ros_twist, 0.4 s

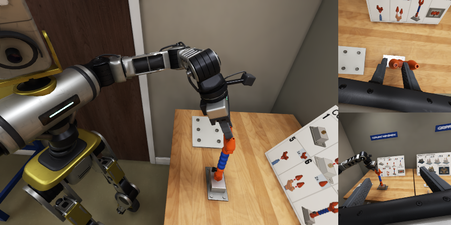R 237 -291 507, 82 56 -10, 57 -82 9, 110. L 537 199 264, 42 11 -90, 26 -97 0, 33. Base. Camera 555 -197 624, -36 68 -64, 89 46 -1

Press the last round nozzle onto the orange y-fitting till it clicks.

right_twist: {linear: {x: 0.000, y: 0.000, z: 0.000}, angular: {x: 0.00, y: 0.00, z: 0.00}}
right_gripper: {position: 0.110}
left_twist: {linear: {x: -0.083, y: -0.009, z: 0.116}, angular: {x: 0.04, y: -0.19, z: 0.00}}
left_gripper: {position: 0.033}
cmd_vel: {linear: {x: 0.000, y: 0.000}, angular: {z: 0.000}}
